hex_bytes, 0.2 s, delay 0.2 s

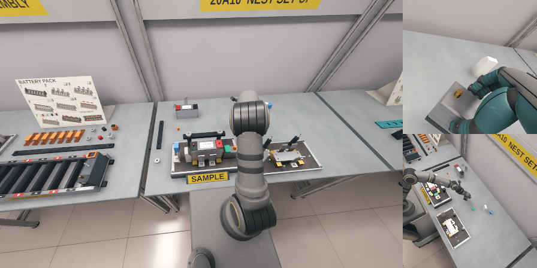R 263 578 603, -12 98 14, 76 0 64, 34, tips 13 16 104, 18 62 105, 4 63 105. Base. Head -6 53. Camera 691, 0 80 61, 100 0 0

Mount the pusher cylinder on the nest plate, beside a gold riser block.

6E18887727BF80B9B5C25800800800800800800800800800800800800800800
